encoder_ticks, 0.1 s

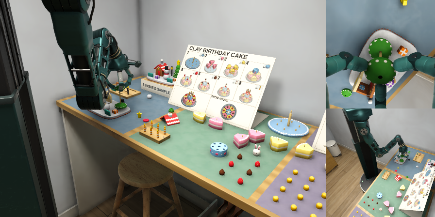R joints -72 13 122 -26 -102 -151, 240 339 104, 0 0 -100, -87 -49 0, 41, tips 0 -30 136, 25 15 136, -24 14 137. Torso joints 644. Base. Camera 100 -760 498, 27 87 -41, 96 -29 0
1228,2195,3441,1748,885,330,41,0,-30,136,25,15,136,-24,14,137,644,0,0,2048

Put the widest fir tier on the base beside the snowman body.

1228,2190,3439,1749,891,333,27,0,-27,135,21,12,134,-19,10,134,644,0,0,2048
